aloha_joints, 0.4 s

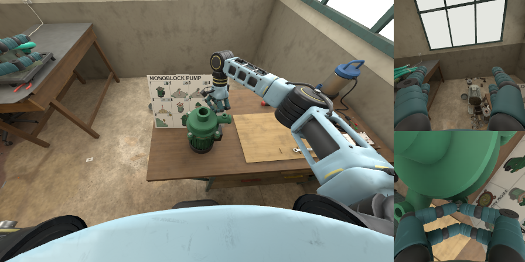R joints 75 18 -77 56 85 -102 10, 529 -131 191, -30 2 -95, 85 47 -26, 3, tips 19 -11 110, 19 8 107, -19 5 107, -19 -4 106. L joints -7 47 47 137 -128 60 -83, 478 426 527, 100 4 -7, 3 -99 -14, 112, tips 19 66 131, 19 -66 131, -19 -66 131, -19 66 131. Torso joints 768. Base. Camera 123 -4 674, 53 -4 -85, -8 -100 0
[-0.122, 0.823, 0.822, 2.392, -2.227, 1.046, -1.455, 1.00, 0.019, 0.066, 0.131, 0.019, -0.066, 0.131, -0.019, -0.066, 0.131, -0.019, 0.066, 0.131, 1.316, 0.315, -1.341, 0.980, 1.482, -1.787, 0.174, 0.02, 0.019, -0.011, 0.110, 0.019, 0.008, 0.107, -0.019, 0.005, 0.107, -0.019, -0.004, 0.106, 0.768, 0.000, 0.000, 0.000]

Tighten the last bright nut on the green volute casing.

[-0.122, 0.823, 0.822, 2.392, -2.227, 1.047, -1.455, 1.00, 0.019, 0.066, 0.131, 0.019, -0.066, 0.131, -0.019, -0.066, 0.131, -0.019, 0.066, 0.131, 1.313, 0.304, -1.332, 0.960, 1.473, -1.790, 0.047, 0.08, 0.019, -0.014, 0.110, 0.019, 0.011, 0.108, -0.019, 0.008, 0.107, -0.019, -0.008, 0.107, 0.768, 0.000, 0.000, 0.000]
